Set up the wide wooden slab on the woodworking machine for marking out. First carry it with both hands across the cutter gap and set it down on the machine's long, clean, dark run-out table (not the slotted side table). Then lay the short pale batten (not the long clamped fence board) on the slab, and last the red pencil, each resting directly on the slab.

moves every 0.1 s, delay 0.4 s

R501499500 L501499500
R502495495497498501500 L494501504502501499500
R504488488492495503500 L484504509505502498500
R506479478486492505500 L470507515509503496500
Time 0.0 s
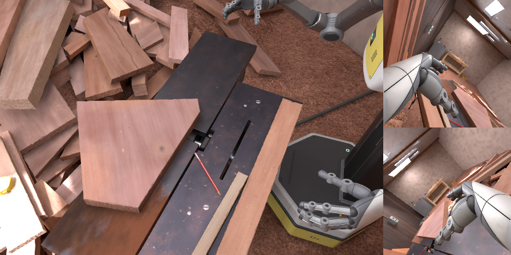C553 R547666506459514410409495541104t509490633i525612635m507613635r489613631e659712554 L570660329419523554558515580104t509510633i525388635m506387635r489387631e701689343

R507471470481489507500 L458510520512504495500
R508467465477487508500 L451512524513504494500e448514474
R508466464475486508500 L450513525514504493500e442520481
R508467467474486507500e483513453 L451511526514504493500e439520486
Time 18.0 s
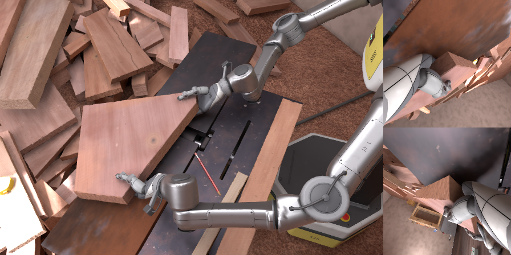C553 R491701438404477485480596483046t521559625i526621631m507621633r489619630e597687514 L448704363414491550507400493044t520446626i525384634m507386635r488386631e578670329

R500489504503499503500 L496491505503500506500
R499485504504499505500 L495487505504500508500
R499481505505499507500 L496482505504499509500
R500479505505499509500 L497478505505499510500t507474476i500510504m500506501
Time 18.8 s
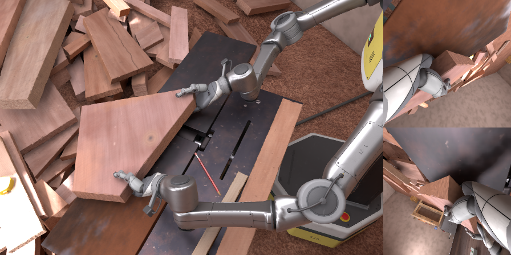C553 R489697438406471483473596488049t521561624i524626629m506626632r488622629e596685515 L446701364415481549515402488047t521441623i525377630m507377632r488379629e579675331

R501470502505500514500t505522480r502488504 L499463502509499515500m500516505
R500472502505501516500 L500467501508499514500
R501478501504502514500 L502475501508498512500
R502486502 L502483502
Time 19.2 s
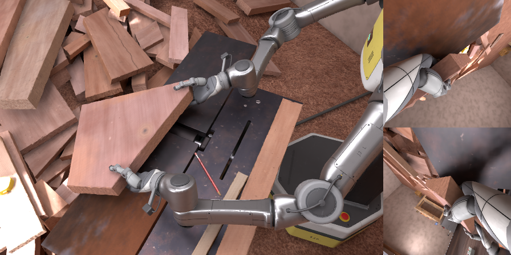C553 R488688439409464479464593495053t521562623i522632625m504630630r487624628e594682517 L444693366418469548525405482054t521443624i526373628m507372630r488375627e580678332

L502488502505499507500
R502492503500501507500 L502489503
hold
hold
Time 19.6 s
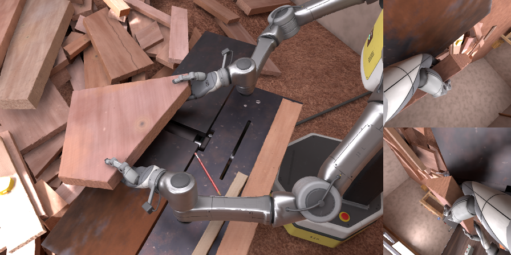C553 R488681438413456476455589500053t521562623i522632625m504630630r487623629e593680518 L443685365421459545535409478054t521443624i526373628m507371630r488375627e580682335

R509491509 L508488510
R516490518500502507500 L514488519
R524490528 L521488529504501507500
R529488533500503509500 L525486535
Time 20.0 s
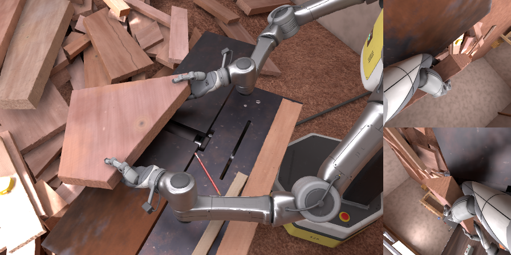C553 R487681439413456476455589500053t521562623i522632625m504630630r487623629e593680518 L443685365421459545535409477055t521443624i526372628m507371630r488375626e580682335

R533488539 L530486541505501507500
R536488543501503509500 L532486545
R537489545501503508500 L533486548504501506500
R538489546500503508500 L532486549504501506500
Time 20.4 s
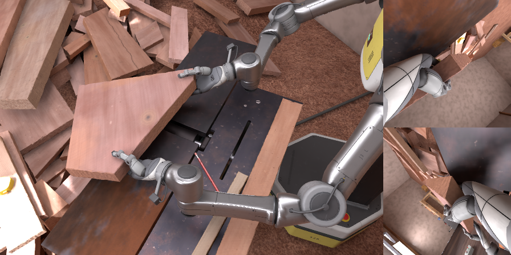C553 R494681446413456476455589501053t521562623i522632625m504630630r487624629e595682525 L449685373422459546534409477055t521443624i525372628m507371630r488375627e584682333

R537489546500504508500 L532485550504502507500
R537489546 L532484552504502507500
R538489546501504508500 L531483553e491502509
R538489548 L532483555504502507500e489509514
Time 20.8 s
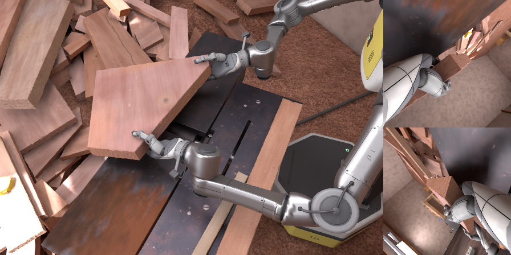C553 R507679463413456478454589503053t521562623i521632625m504631630r487624629e603684542 L461684390422458547534409475055t521443624i525373628m507371630r488375627e588679326

R538489548501504508500 L533485555505502507500e488516518
R538489547 L533485553505502507500e487517519
R538489546502504508500 L532485552e488523522
R538490546 L533486552505501507500e488527525
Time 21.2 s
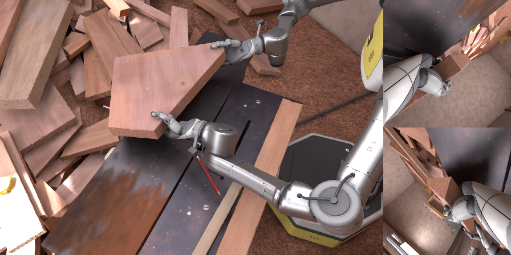C553 R522678480413456480454589504054t521561623i521632625m503631630r486624628e616685559 L474683409423459548533409474055t521443624i524372628m506371630r487375627e584664321

R537490545501504508500 L533487551505501507500e487529528
R537490545 L532488550505501507500e488531530
R537490544502503508500 L532488550505501507500e488533533
R537491544502503508500 L533489549505501507500e489533535
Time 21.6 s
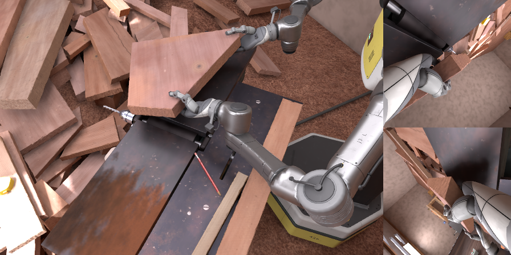C553 R537676499412456482454589505054t521562623i521632625m503631630r486624629e632681575 L487682429424458550532409473055t521443624i525372628m507371630r488374626e577661325

R535495540500504506500 L531493545504501505500e490531535
R530501534498504504500 L527500538502501503500e492527532
R521510523497503501500 L519508526500501500500e495520524
R512515511496502499500 L512513513499500498500e498513515
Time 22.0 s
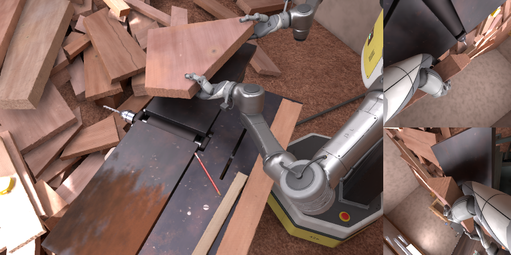C553 R549675515412456483454589507054t521562623i521633625m503631630r486624628e652673589 L498681445425458552531409472055t521443624i525372628m507371630r488374626e571667334

R505518503495502498500 L506515504498499498500e499508508
R502517500495502499500 L503515501498500498500e500506506
R501514499495502499500 L502512500499500498500e500505505
R502512499496502499500 L502509500499500499500e500504504
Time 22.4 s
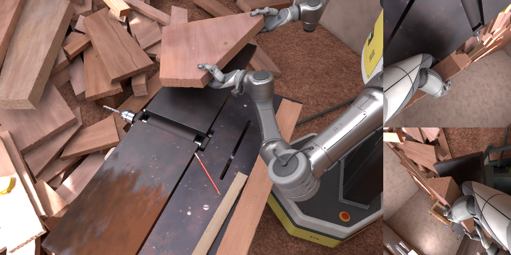C553 R562679529409460487460591504054t521562623i521633625m503631630r486624629e670664596 L509685461425465555526407475055t521443624i525372628m507371630r488374626e566673345

R503513499496502499500 L502508500498499499500e499503504
R502512499496502499500 L501508499498500498500e498500504
R502511499496501497500 L501508499498500497500i500521508e497499503
R502510498495501496500 L501509499497500496500m500512503e496497503
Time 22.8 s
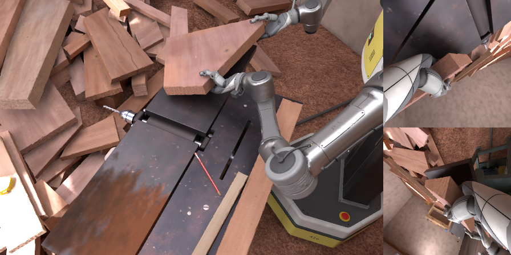C553 R562686530406467491467595497053t521561623i523631626m505630630r488624628e672664596 L510693462422475558517403481053t521442622i525373628m507372630r488375627e564672346

R502509499495501496500i499482507m500485503 L502508499496500496500t506476479r500508502e496496503
R502509499496500497500t506524479i498484506m499487503 L502508499496501495500i500516506m500507501r500506502e496495503
R501505499497500498500i498487506 L502505499r500504501e496495502
Rm499489503 Lt506474479e495494502
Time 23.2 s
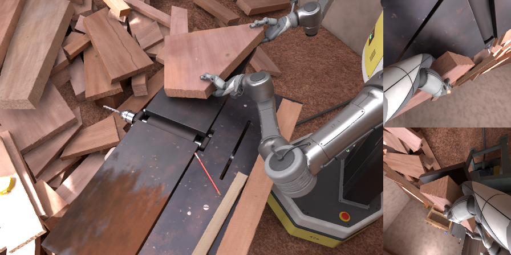C553 R563692530404472494473596492049t521561623i527626629m507626632r489622629e672666595 L510698462421481558512402485048t521442622i525377630m507378633r488380629e564671347

hold
R501499499
R501501499499499496500t505519485i499491504m499492502r500493502 L502502499t505479484i500509503m500502500r500502500
Rt502507495i500497501m500498500r500498501 Lt502493495i500503501m500501500r500501500
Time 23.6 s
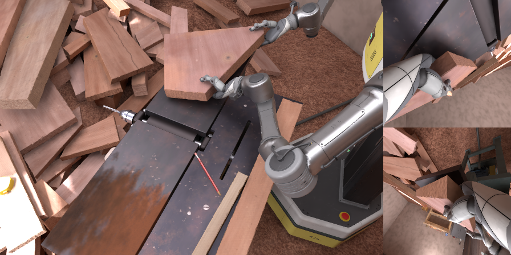C553 R563696530403475496476596489046t521561623i527623630m507623633r490621629e672667595 L510701462421484559510401487046t520444623i526381633m507382634r488384630e564672347

Rt500501500i500501500m500501500r500501500 L502501499t500500499i500499500m500499500r500499500
Rt500501499 L503500499t500499499m500499500
Ri500501500m500501500 L504499498t500498499
Rt500501499i500501500 L505498496t500498499i500499500
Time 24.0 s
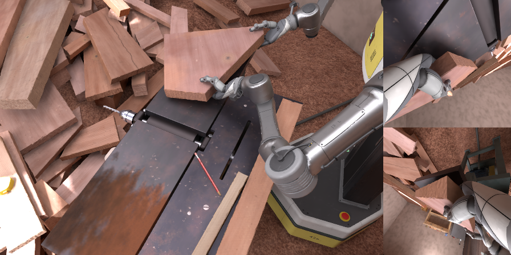C553 R563697530403477495477597488047t521559624i527622631m507622634r490620630e672667595 L511702461421484559510401487046t520445624i526382633m507383634r488385630e564672347

Rt499493502i499498501m500498500r500499500 L507498494t498508503i500501500m500501500r500501500
Rt496477507i498493503m500496501r500497501 L514497489t496523507i499503501m500502501r500502501
Rt493461508i498488505m500493501r499495501 L522497483t493540508i499504502m499503501
Rt493460506i498486505m500491502r499494501 L529496477t493539505m499503501r500502501
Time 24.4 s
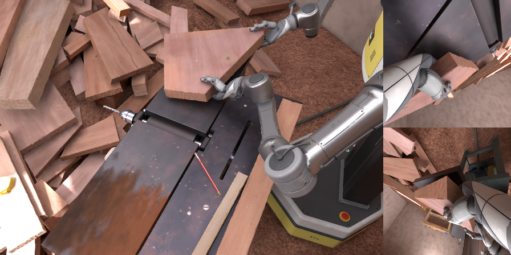C553 R563697530403476495477597487051t520557625i528625629m507623633r490621630e672667595 L511702461421487560508401488050t519449625i526382633m507382634r488383630e563671347

Rt494465503i498485506m499490502r499493501 L534496474t495532502i500503501m499503501
Rt496474501i498486505m499490502r499494501 L535492472t497520500
R502497500t497482499i498486504m499491501r499494501 L532487471t498513499
R506503501t499490498i498486504m500490501 L522474471t499507499
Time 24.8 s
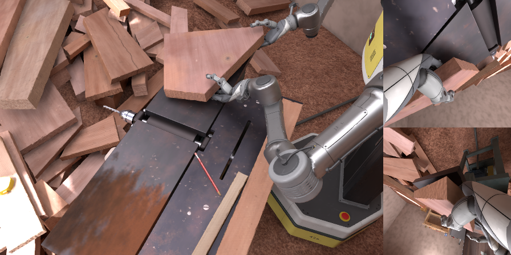C553 R563697530403477495478597487077t515527633i526621632m507620634r489618630e672667595 L518702456421488560507401489079t514480634i525385634m507385635r488385631e565670343

R511510503i499486504m500490501 L510461472
R515514505i499486504m500490502r501495502 L497454472503497500500
R516514505t500499500m500490502 L487455472506494499500
R518511502m500491501 L478463469511490498500e512463479
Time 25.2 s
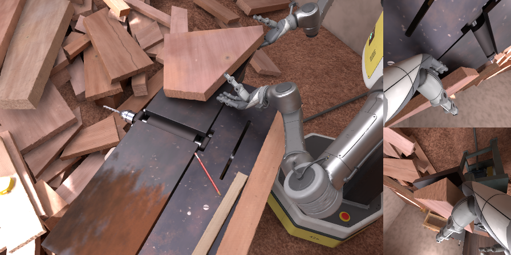C553 R563697530403478495479597488104t509493634i525615634m506616635r488614631e672666595 L531698445421488560507401489103t509508634i525390636m506387635r488386631e573668333

R519507500i500489503 L471472465516486497500
R519505499 L467482463519483496500
R518505498i500491502r500499500 L466488463521481496500
R516504498i500492502m500496501 L466492462522480495500
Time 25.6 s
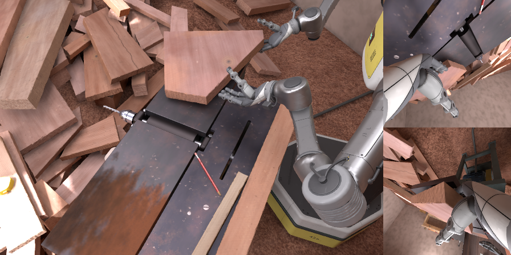C553 R568704532403478495479597488104t509490633i524611635m506612636r489612632e677668594 L528681434417486555506401484104t509510633i525390636m506387635r488386631e577652322

R515503499i500493502r500500499 L469494461522480495500
R514504499m500498501r500502499 L473496458522480495500
R513505499i500495502m500498500r500503499 L477498456521480495500
R513507499i500496501m500498500r500502500 L479499454522480495500
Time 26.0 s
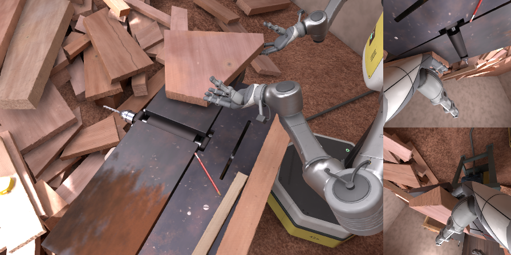C553 R574707531403478495479597488103t509490633i524609636m506610636r489611632e683669594 L516674420407481532506407463104t509510633i525390636m506387635r488386631e583644315

R514508499m500498500 L482501454522480495500
R520505500i499494502 L486503454522480495500
R526502503m500498500 L490504453521480495500
R528502513i499498501 L494506453521480495500e514499493
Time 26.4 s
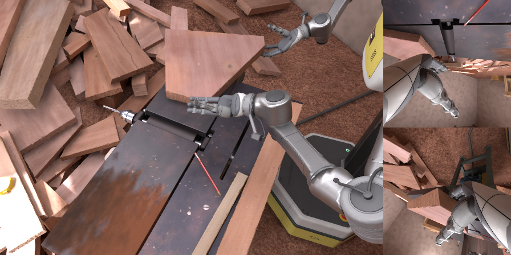C553 R579710531403478495479597488104t509490633i525611635m506611636r489613631e688670593 L502673399401485496515424436104t509510633i525390636m506387635r488386631e589644311

R526502525i500501500m500501500 L497508454521480495500e515497492
R522501536i500505499m500503500 L501510455522480495500
R517499542i501506498m500503499 L504511456522480495500
R508495549 L508512458521480495500
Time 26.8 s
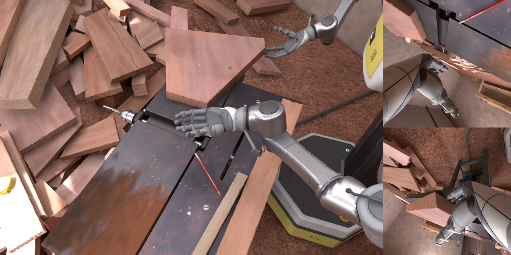C553 R588712532403478495479597488102t509490633i524606637m506610636r489613631e694668593 L496675379406498466530445422104t509510633i525390636m506387635r488386631e596645308

R499492553e501456508 L511512460520480495500
R494490555e496458507 L514513462520481495500
R493490553e493464505 L516513465521481495500
R495491542500501500500 L518514467520481495500
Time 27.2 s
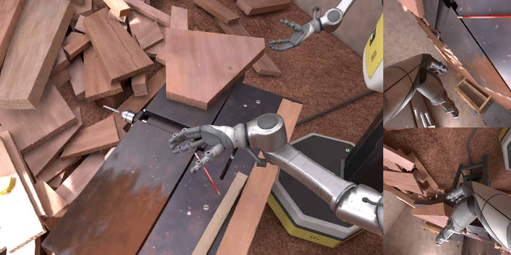C553 R595712547402479495479597488104t509490633i525609636m506612635r489613631e703654595 L497680359420519444549467419104t509510633i525390636m506387635r488386631e604643304

R496493530i500504499 L520514469520482495500
R498496516 L521514470519482495500
L521514473518483495500
L517511478514486496500
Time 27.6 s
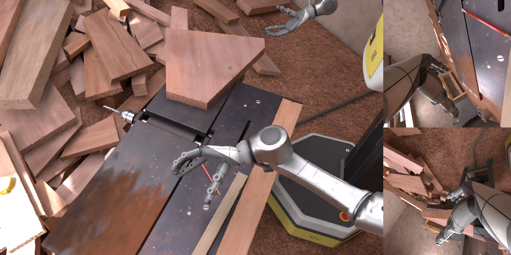C553 R593708568403478495479597488104t509490633i525609636m507613635r489613631e703637598 L504687344439543434568486428104t509510633i525390636m506387635r488386631e612643301

L513508484510490498500
L507503491505495499500
L503501497
hold
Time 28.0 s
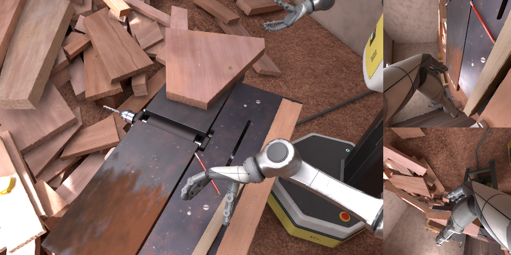C553 R592707574402478495479597488104t509490633i525612635m507613635r489613631e702632599 L513694332459565436583498444104t509510633i525390636m506387635r488386631e622645299

hold
hold
hold
R501499499 L501499499
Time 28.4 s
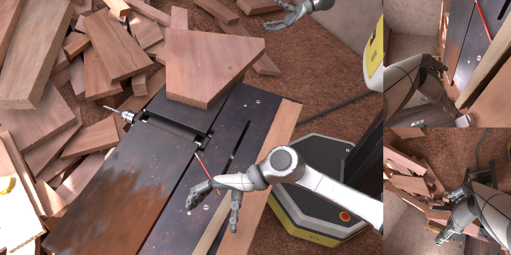C553 R592707574402478495479597488104t509490633i525613635m507613635r489613631e702632599 L515696329464570438586500450104t509510633i525390636m506387635r488386631e626647298

hold
R501499499
hold
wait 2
L500505500t500497501i500501500m500504500r501504500
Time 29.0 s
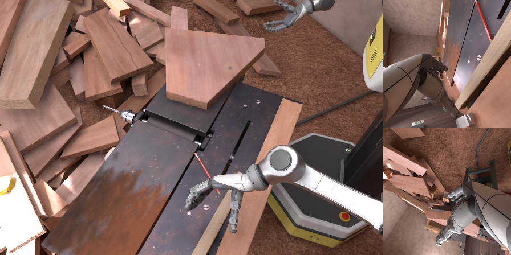C553 R592707574402479496479597488104t509490633i525613635m507613635r489613631e702632599 L515696329464569438586500450104t509510633i525390636m506387635r488386631e626647298

L500510500t501494501i500504500m500507500r501508500
L501514499t501491500i500506499m500510500r500510500
L501516499t502490500i500504499m500510500r500510500
L501517500t501491500i500503498m500510500r500510500
L501516500t501491500i500505499m500510500r500510500
L501515500t502490500i500508500m500510500r500505500
